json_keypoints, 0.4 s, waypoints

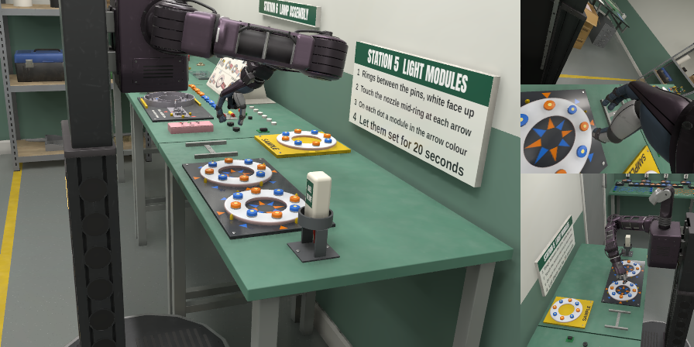R 263 64 925, 0 0 -100, -64 77 0, 42, tips 12 12 104, 20 66 106, 5 67 105, -8 34 55, -18 33 50. Base. Camera -170 -1339 1303, 33 88 -34, 94 -34 4
{"arm": {"points": [262.7, 63.5, 1045.4, 282.6, 40.2, 925.4, 243.1, 87.7, 925.5], "thumb": [12.3, 12.2, 104.3], "index": [20.0, 66.3, 105.5], "middle": [5.4, 66.8, 105.1], "ring": [-8.1, 33.7, 55.3], "little": [-17.8, 32.5, 50.1]}, "base": [0.0, 0.0, 0.000]}

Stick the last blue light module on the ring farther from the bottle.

{"arm": {"points": [272.5, 63.7, 1060.0, 292.3, 40.3, 940.0, 252.9, 87.8, 940.1], "thumb": [12.4, 11.7, 104.3], "index": [20.0, 67.0, 105.4], "middle": [5.4, 66.7, 105.1], "ring": [-8.3, 33.3, 55.1], "little": [-17.6, 32.5, 50.2]}, "base": [-0.1, 0.0, 0.000]}
